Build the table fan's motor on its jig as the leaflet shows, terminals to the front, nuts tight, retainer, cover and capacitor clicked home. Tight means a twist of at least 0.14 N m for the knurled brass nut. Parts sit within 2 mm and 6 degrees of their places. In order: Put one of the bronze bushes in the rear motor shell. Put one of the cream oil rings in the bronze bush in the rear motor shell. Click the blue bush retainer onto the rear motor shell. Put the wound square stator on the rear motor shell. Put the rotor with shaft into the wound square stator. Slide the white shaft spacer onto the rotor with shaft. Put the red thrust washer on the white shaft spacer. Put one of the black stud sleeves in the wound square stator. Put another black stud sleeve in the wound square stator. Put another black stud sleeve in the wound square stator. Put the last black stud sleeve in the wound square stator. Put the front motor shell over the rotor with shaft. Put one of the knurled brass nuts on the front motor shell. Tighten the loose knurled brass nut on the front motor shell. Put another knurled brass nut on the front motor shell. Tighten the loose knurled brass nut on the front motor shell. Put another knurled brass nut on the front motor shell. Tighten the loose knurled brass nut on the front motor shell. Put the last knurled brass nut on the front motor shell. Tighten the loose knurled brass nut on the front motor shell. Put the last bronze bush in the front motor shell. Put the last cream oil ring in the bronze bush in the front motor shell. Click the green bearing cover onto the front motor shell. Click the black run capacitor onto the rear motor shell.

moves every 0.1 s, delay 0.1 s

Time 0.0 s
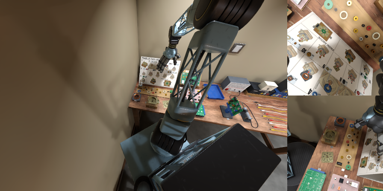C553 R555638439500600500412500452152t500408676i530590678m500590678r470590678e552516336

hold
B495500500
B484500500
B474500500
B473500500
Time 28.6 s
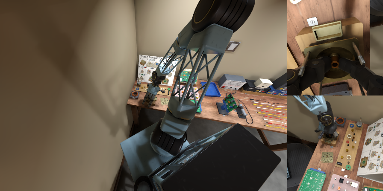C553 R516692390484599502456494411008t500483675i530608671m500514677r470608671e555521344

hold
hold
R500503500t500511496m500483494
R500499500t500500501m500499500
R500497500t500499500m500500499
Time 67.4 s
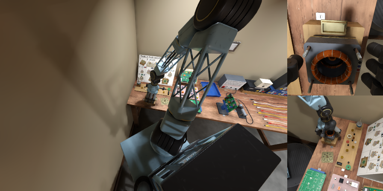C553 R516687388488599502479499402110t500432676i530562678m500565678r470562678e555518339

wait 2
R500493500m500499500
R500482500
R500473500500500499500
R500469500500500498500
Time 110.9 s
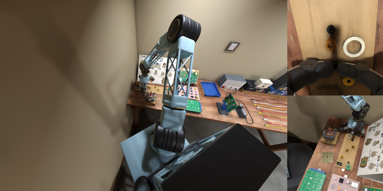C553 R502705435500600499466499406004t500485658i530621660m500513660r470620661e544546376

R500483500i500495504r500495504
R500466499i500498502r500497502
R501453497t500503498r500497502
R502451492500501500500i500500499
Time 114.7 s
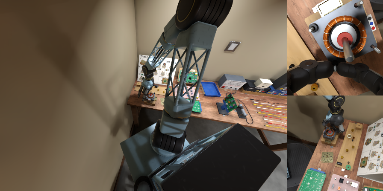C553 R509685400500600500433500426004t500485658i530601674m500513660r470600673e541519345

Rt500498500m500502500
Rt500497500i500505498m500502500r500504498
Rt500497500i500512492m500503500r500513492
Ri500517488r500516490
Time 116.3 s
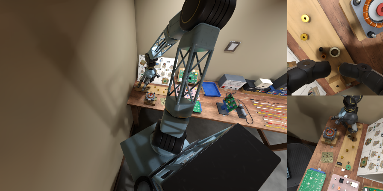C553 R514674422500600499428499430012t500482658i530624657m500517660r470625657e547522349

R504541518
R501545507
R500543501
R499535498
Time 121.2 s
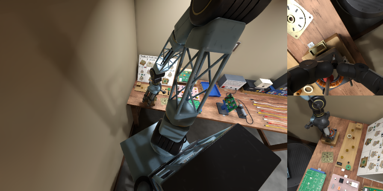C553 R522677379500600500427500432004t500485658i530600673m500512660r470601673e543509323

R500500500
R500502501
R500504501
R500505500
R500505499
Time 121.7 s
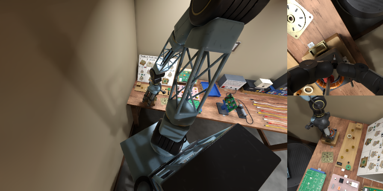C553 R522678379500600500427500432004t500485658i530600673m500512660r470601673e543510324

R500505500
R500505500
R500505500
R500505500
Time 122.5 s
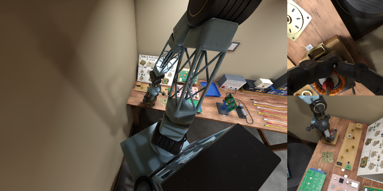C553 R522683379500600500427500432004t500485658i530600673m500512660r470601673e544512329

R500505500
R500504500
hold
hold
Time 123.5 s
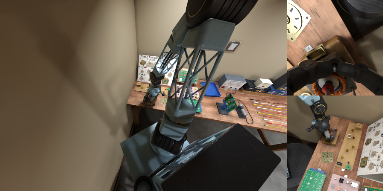C553 R522684379500600500427500432004t500485658i530600673m500512660r470601673e544513331

Rt500498500m500502500
Rt500497500i500507496m500503500r500507496
Ri500513492r500515491
Ri500515491m500502500r500518488
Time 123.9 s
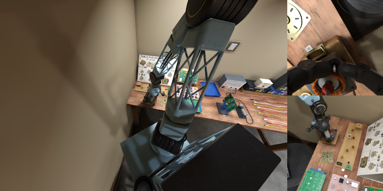C553 R522684379500600500427500432010t500482658i530603672m500515660r470604672e544513331

Ri500512492r500515490
R500490500i500510493r500510492
R500472500i500508494r500506495
R504457502i500507495
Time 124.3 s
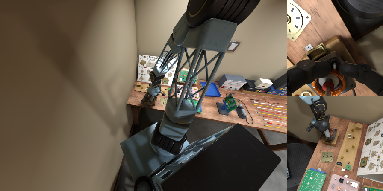C553 R522682379500600499427500432012t500481658i530618662m500516660r470622660e544512329

R509451505i500505496r500502498
R519464514499498501500
R533487523499495501500
R543508531498493501500i500502498
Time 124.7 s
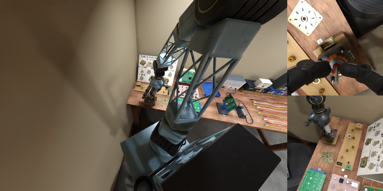C553 R528665384500600500428500430012t500481658i530623659m500516660r470624657e542506313

R545517535498493501500
R540519537499493501500
R538520538500493500500
R535521541500493500500
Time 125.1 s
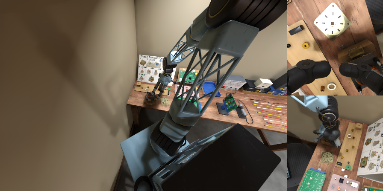C553 R545672398497600497436496423012t500481658i530622659m500516660r470624657e556512325

R532521543500492500500
R527523545499492500500
R523524547499492500500
R516530541500493500500
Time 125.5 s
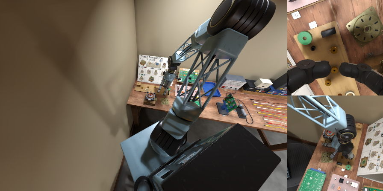C553 R558681416497600495445494416012t500481658i530623659m500516660r470624657e569524341

R510539528501495500500
R504541514
R500535505
R499523501
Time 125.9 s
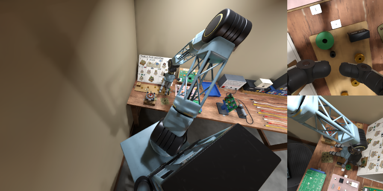C553 R562696426496600494451493413012t500481658i530623659m500516660r470624657e577538355

R499510500
hold
hold
R500506500
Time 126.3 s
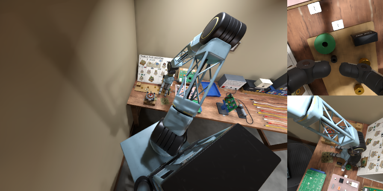C553 R562700426497600495451494413012t500481658i530623659m500516660r470624657e577541359

R500512500
R500513500
R500509500
hold
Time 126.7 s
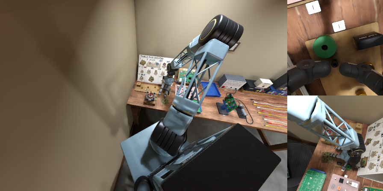C553 R562704426497600495451494413012t500481658i530623659m500516660r470624657e577543361

hold
hold
R500500499t500502500i500502498m500498500
Rt500505500m500495500
R500500500m500495500
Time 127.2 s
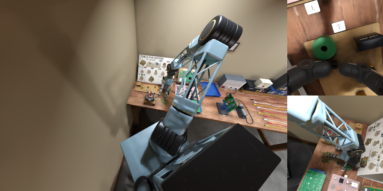C553 R562705426497600495451494413011t500482658i530622659m500516660r470624657e577544361

Rt500505500m500495500
Rt500504500m500495500
Rt500500498m500497498r500499501
Rt500502497i500499501m500494496r500494505
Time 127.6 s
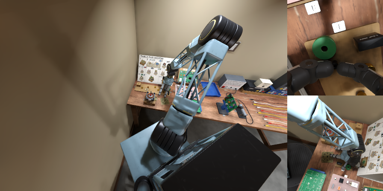C553 R562705426497600495451494413004t500485659i530622660m500512661r470624657e577544362

Ri500495504r500493506
R500497500t500504498i500493505m500494497r500492506
R500482500i500493505r500492506
R500464500i500492505r500492506
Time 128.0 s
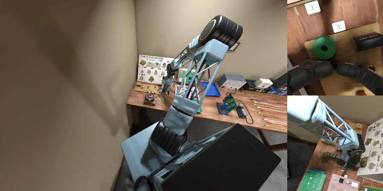C553 R562704426497600495451494413004t500484658i530615665m500512660r470617663e577544361

R500450499i500492505r500492505
R499446499499500500500i500492505r500492505
R498445499i500492505r500492505
R494447496499501500500i500493504r500493504
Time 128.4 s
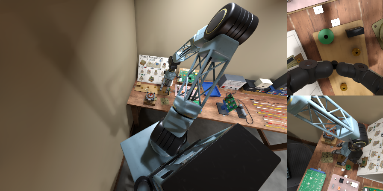C553 R562684426497600495450494413004t500484658i530607670m500512660r470607670e575533351

R488457490500508500500
R479469484500516500500r500496502
R471479478499523500500
R466484474499528501500
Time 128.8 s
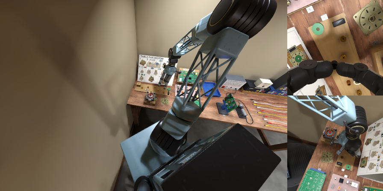C553 R555667421497600496437495422004t500484658i530601673m500512660r470601673e568523339

R462487471500531501500
R461487469500532500500
R459486469499531500500
R460486469499531501500
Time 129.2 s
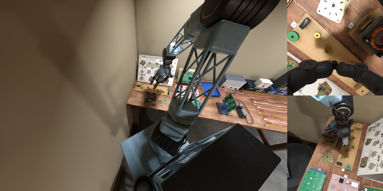C553 R539661409495600498410495458004t500485658i530601673m500512660r470600674e554513329

R460486469499531501500
R460486468499531501500
R459486468500531500500
R461487470500531500500
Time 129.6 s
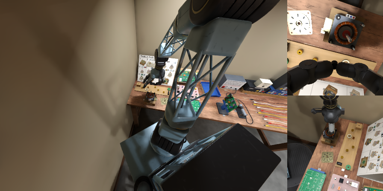C553 R523656396494600500400494502004t500485658i530601673m500512660r470600674e540506316

R468490475499531501500
R475498481499529501500
R480516485499518501500
R482534486499507501500
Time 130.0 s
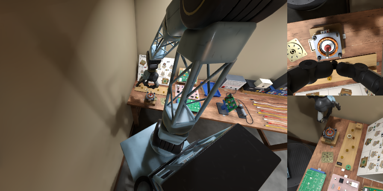C553 R510653386495600503410495544004t500485658i530601673m500512660r470600674e530503304

R489546492
R496547497e511513546
R500539499e510513540
R501528500
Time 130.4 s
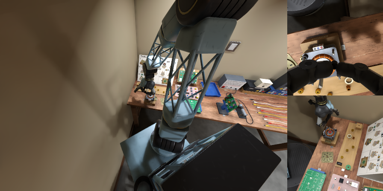C553 R506671383495600502411495546004t500485658i530601673m500512660r470600674e533507318

R500515500
hold
hold
hold
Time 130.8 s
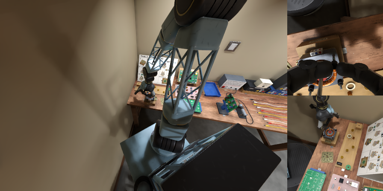C553 R506677383494600502411494546004t500485658i530601673m500512660r470600674e534510326

R500500500
R500502500
R500503500
R500505500
R500505500
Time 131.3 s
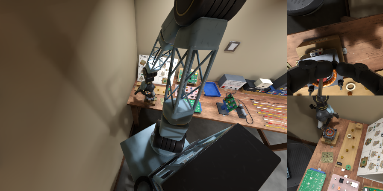C553 R506678383494600502411494546004t500485658i530601673m500512660r470600674e534510327

R500505500
R500505500
R500505500
R500505500
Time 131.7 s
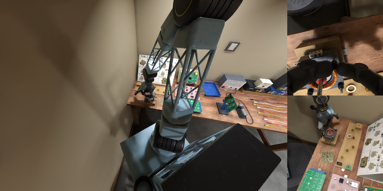C553 R506680383494600502411494546004t500485658i530601673m500512660r470600674e534511329

R500505500
R500505500
R500505500
R500505500
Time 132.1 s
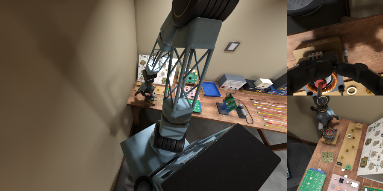C553 R506682383494600502411494546004t500485658i530601673m500512660r470600674e534512331

R500505500
R500505500
hold
hold
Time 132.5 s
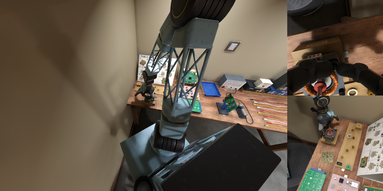C553 R506684383494600502411494546004t500485658i530601673m500512660r470600674e534513334

R500500499
hold
R500500500t500503498m500496498
Rt500501499m500498499
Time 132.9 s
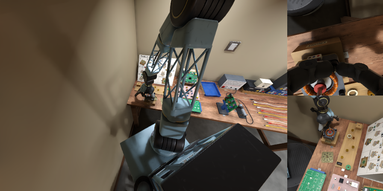C553 R506684383494600502411494546004t500485658i530601673m500512660r470600674e533513334

Rt500499500m500501500
hold
Rt500498500
Rt500498500m500502500
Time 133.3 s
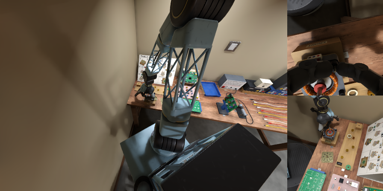C553 R506684383494600502411494546005t500484658i530601673m500512660r470600674e533513334

Rt500497500i500512493m500504500r500512493
Ri500516490r500516490
Ri500516489r500516489
Ri500513490r500513491
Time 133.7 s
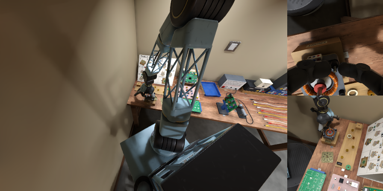C553 R506684383494600502411494546011t500482658i530610668m500515660r470609669e533513334

R500497500i500509493r500509493
R500482500i500506495r500506495
R500465500r500502498
R501451499i500501499
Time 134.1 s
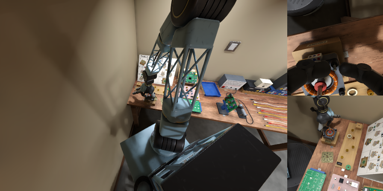C553 R505682383494600502411494546012t500481658i530623658m500516661r470621660e534511330

R503449500500501500500r500503497
R515461502499506500500r500505496
R529478504499511499500
R541501506498515499500
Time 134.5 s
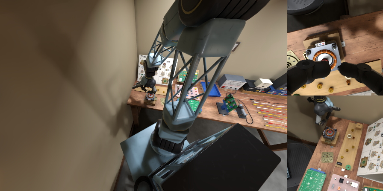C553 R508663383495600503413494549012t500481658i530625657m500516661r470620661e533505311

R546519505498518499500
R548528505498519499500
R548529505499519498500
R548528505499519498500
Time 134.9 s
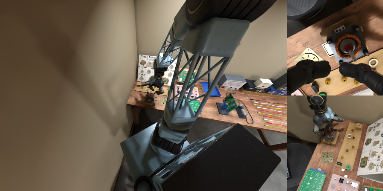C553 R526668385496600501427496568012t500481658i530624657m500516661r470623659e537506315

R547528505499519498500
R543528505499519498500
R537530504499518497500
R527536503500511498500
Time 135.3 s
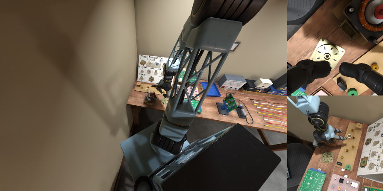C553 R545679387498600500449499586012t500481658i530624657m500516661r470623659e545511327

R518541503
R509537501
R502528500500500499500
R499515499
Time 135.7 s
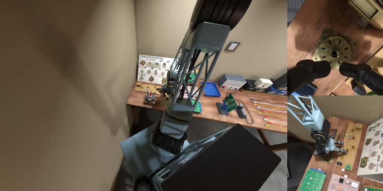C553 R554695388499600499458500591012t500481658i530624657m500516661r470623659e551520342

hold
R500500500
hold
Rt500499500m500502500
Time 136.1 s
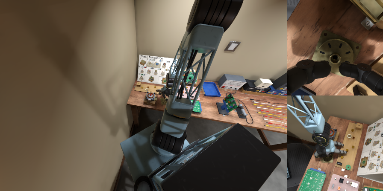C553 R554699388500600499458500591012t500481658i530624657m500516661r470623659e551522347

Rt500496500m500504500
hold
hold
hold
